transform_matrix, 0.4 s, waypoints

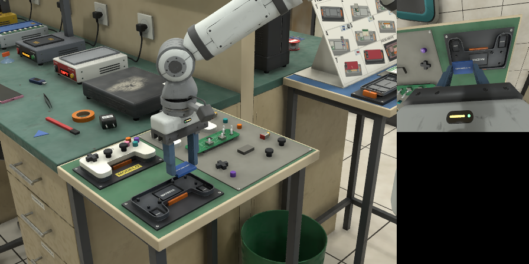R 398 554 55, 0 -1 -100, -20 98 -1, 49. Camera -395 972 569, 78 -45 -44, -51 -86 -3
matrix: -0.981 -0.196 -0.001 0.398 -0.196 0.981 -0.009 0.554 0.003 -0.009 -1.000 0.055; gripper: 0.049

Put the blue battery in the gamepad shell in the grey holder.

matrix: -0.979 -0.205 -0.001 0.387 -0.205 0.979 -0.002 0.597 0.001 -0.002 -1.000 0.040; gripper: 0.040
